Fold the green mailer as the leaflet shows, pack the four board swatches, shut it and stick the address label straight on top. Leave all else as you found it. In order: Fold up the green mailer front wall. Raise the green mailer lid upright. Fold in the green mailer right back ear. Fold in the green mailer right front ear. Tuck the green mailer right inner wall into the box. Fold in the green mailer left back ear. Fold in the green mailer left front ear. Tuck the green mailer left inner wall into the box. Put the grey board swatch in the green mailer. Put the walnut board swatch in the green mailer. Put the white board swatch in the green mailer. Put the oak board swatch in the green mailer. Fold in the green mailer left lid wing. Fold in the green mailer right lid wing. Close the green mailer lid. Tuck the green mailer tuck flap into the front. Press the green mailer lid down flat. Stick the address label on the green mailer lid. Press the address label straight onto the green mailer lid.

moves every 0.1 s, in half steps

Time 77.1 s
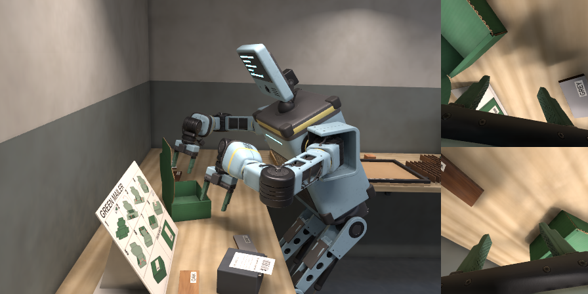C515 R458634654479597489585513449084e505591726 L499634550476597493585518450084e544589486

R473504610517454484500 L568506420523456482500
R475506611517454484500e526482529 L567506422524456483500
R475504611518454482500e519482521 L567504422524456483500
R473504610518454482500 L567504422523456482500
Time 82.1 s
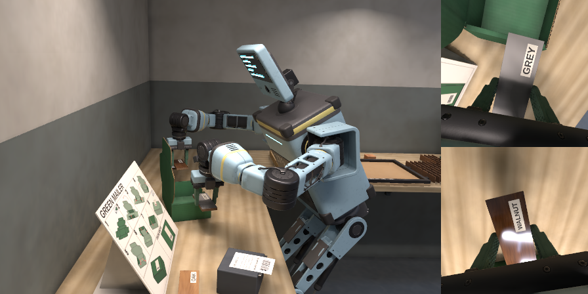C515 R455631662499600503595500532055e501587723 L490633554493598519595500532055e544590487

L461502599
L462504593
L463504591
L463504591
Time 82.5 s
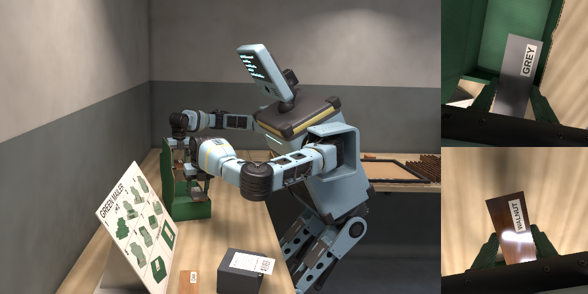C515 R455632662499600503595500532055e501587723 L481633575494598519595500532055e529591503

L461506590
L461514586
L470538563
L481564537
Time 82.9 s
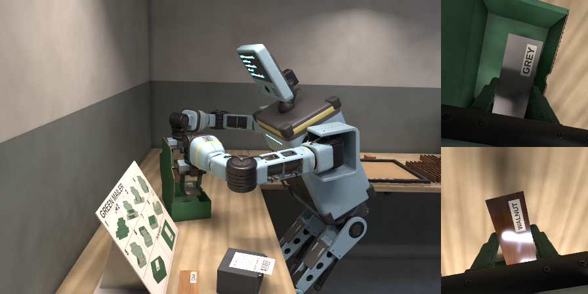C515 R455632662499600503595500532055e501587723 L473638593493598519595500532055e520592520

L490576515
L495576502
L496560498
L498542499500500500515
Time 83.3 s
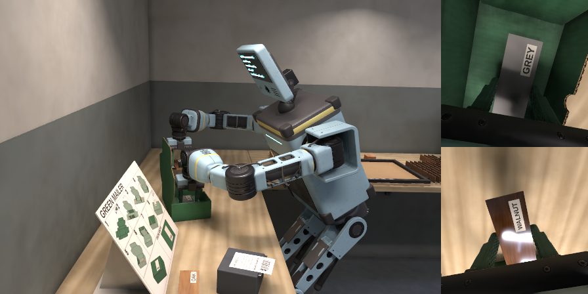C515 R455632662499600503595500532055e501587723 L472653595493598519595501532055e521600522

L500520500
hold
L501500498
hold
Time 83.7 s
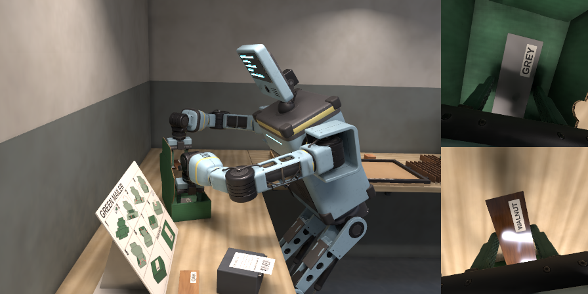C515 R455632662499600503595500532055e501587723 L472656595493598519595501532070e521602523

hold
L500494500
L502456501
L504416497
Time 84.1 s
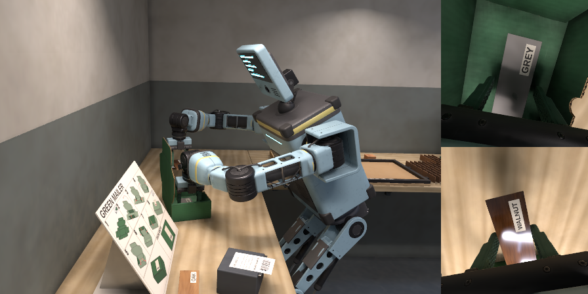C515 R455632662499600503595500532055e501587723 L472652595493598519595501532070e521600522

L513404480
R502500492 L522416457e510452454
R515500449 L533446427
R529500403 L544474401
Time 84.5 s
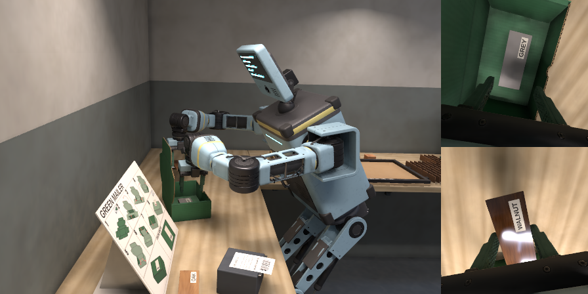C515 R456632658499600502595500532055e499587720 L476634586493598519595501532070e524590512

R536502381 L548490388
R536502381e458504420 L549494386
R531502390e461498417 L546496389
R527502395500500500500 L539498388501500498515
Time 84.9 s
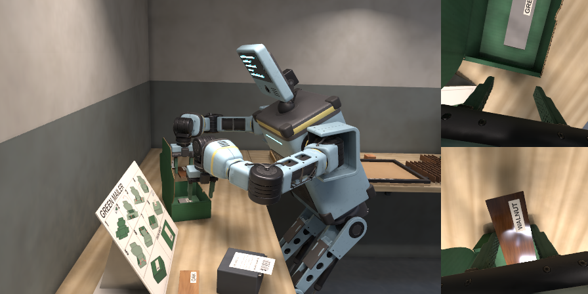C515 R464632632499600503595500532055e490588703 L487632561493598519595501532070e538590491

R526504396 L526502383499504497500
R522502404 L512502389496508498500
R515502440 L504502430
L500500478
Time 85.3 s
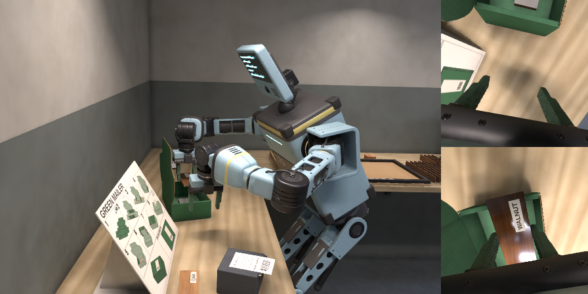C515 R469633613499600503595500532055e485590687 L491633539494598519596500528085e552590480

hold
hold
hold
hold
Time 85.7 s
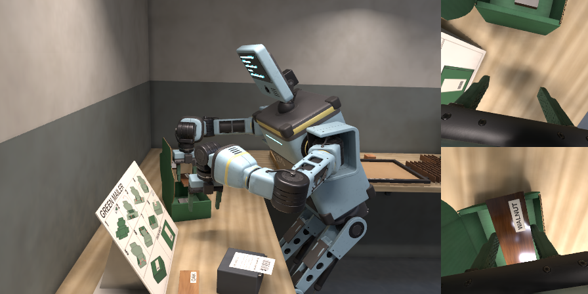C515 R469633613499600503595500532055e485590687 L490633539494598518596500528085e552590480

hold
L502500501
hold
hold
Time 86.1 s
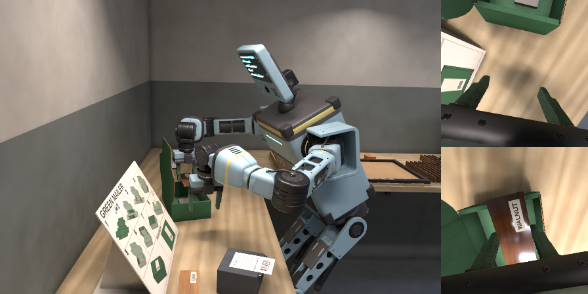C515 R469633613499600503595500532055e485590687 L491633539494598518596500528085e552590480

hold
R511502456 L495502448500506500500
R521506414 L490504396500510500500
R521526405502500501500 L491506372498510499500e548488473
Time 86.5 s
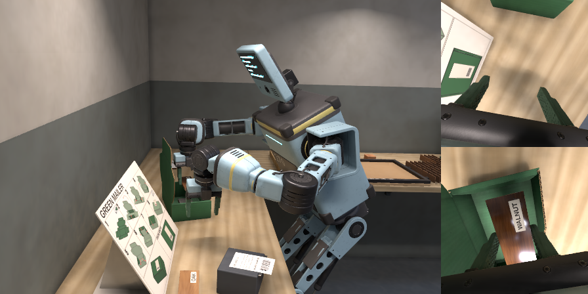C515 R472634602499600503595500532055e484590678 L489633525495598518597500524085e557590477

R515548427 L494506376498510499500
R506568462 L491504381497510501500
R499580488e505534489 L491506381496510500500
R496568498 L490506378496510500500
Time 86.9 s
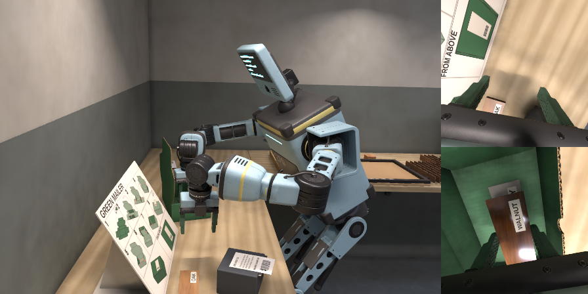C515 R473649594499600503595500532055e485596669 L487634498497598517599500516085e564588474

R498546499499500502515 L490504378496510500500
R499524502 L492504379496510500500
R499508502500500500500 L492506379496510498500
L492506379496512498500
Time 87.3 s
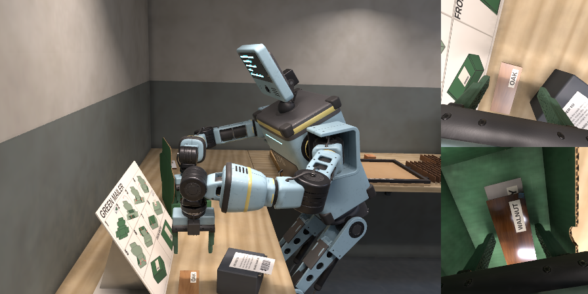C515 R473653594499600503595500532070e486599669 L486635471499599516600500508085e563587474

R500492500 L490504387496510500500
R502454501 L494502432497506501500
R501414507 L497502479
R495408536
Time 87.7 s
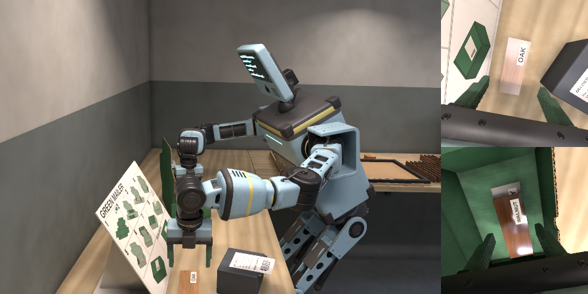C515 R472641596498600503595501532070e485595670 L485636459499599515600500504085e558586476

R488426568
R479456595e502472589
R473482614
R471494622
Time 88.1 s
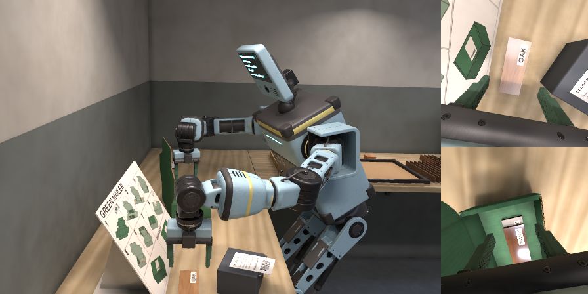C515 R468633618498600503595501532070e485589688 L485636459499599514600500504085e558587476

R471496622
R470496621
R470494621500500500515
R470498621e545490588
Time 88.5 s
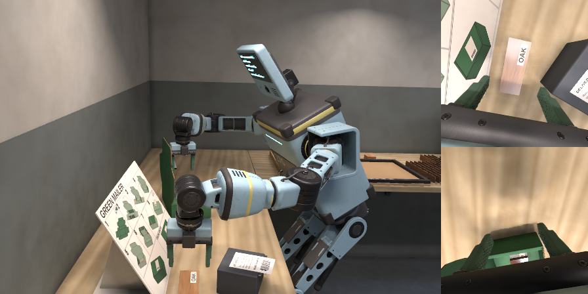C515 R461632645498600503595501532084e493589710 L485636459499599514600500504085e558587476

R470502621501502498500e547488580
R470504621503504499500e549490572
R470506621502504501500 L500500500
R468504620500504500500
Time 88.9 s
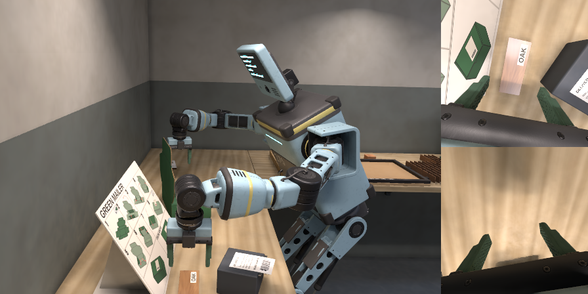C515 R454633671499600503596500529085e504587726 L485636459499599514600500504085e558586476

R468506620500504500500
R468506620502504501500
R470506621502504501500
R470504621
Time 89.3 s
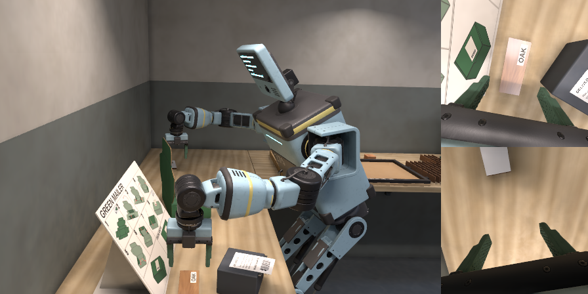C515 R447634698499600503596500527085e513586735 L485636459499599514600500504085e558586476

R470504621502504501500e523488521
R468506620502504501500 Le503492499
R468504620499504502500
R470506621500504500500
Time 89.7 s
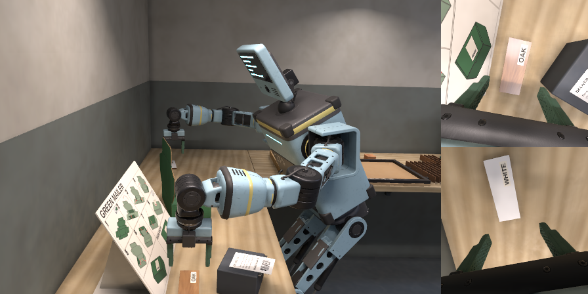C515 R440635725499600503597500524085e516584738 L485636459499599514600500504085e558585476

R472508612502504501500
R482502567
R492500521
hold
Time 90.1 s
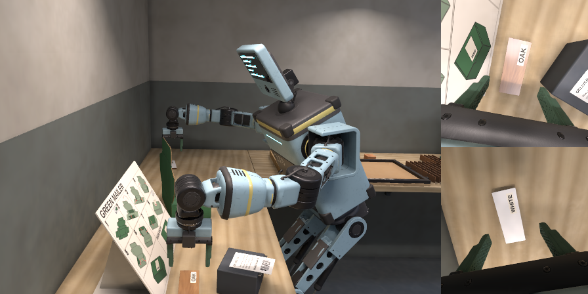C515 R437636737499600504597500523085e515585737 L485636459499599514600500504085e558585476

R499500497
hold
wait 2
L497500501
hold
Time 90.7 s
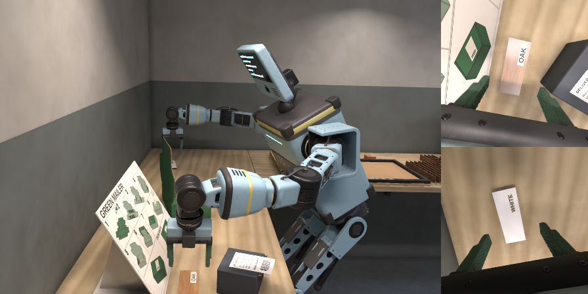C515 R437636737499600504597500523085e515585737 L485636459499599514600500504085e558585476

hold
hold
R492534503500500500495 L500534500500498500495
R486568506500502500500 L500570500
